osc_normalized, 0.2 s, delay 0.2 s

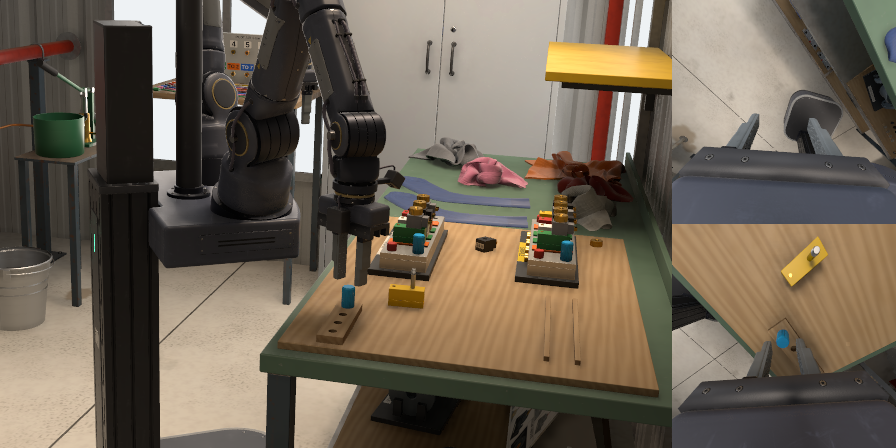R 90 -572 79, 0 0 -100, 42 -91 0, 34. L 336 359 169, 0 0 -100, 18 -98 0, 70. Base. Camera -491 -1883 562, 37 89 -27, 93 -38 4

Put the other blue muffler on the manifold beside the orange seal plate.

[-0.004, 0.010, -0.047, 0.000, 0.000, 0.000, 0.38, 0.000, 0.000, 0.000, 0.000, 0.000, 0.000, -0.27, 0.000, 0.000, 0.000]
